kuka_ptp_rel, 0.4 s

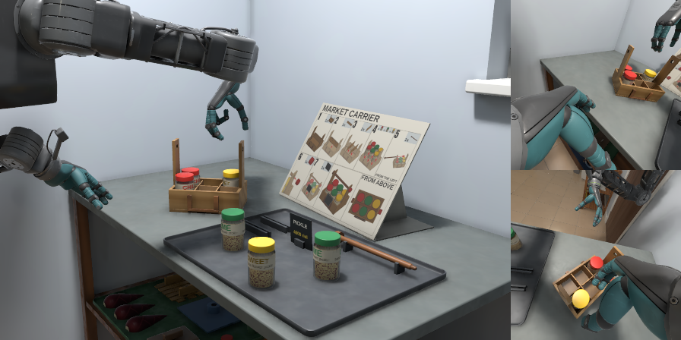R joints 77 23 -77 65 92 -102 -96, 575 -155 206, 17 -32 -93, -75 57 -33, 58, tips 15 10 124, 24 83 125, 6 83 125, -10 40 66. L joints -2 16 -90 122 -51 -98 141, 193 -82 85, 40 -56 -72, -71 -69 15, 96, tips 15 12 123, 21 -106 124, 4 -106 125, -13 -107 122. Torso joints 432. Base. Camera -543 -1120 474, 76 60 -25, 62 -78 0

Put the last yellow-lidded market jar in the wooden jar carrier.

R: PTP_REL {A1 3.22, A2 10.66, A3 -1.70, A4 20.71, A5 -5.47, A6 -0.77, A7 0.18}
R: GRIP(57.8)
L: PTP_REL {A1 -0.04, A2 -0.16, A3 -0.05, A4 0.13, A5 -0.07, A6 -0.20, A7 -0.18}
SET_torso({t1 -1.6})
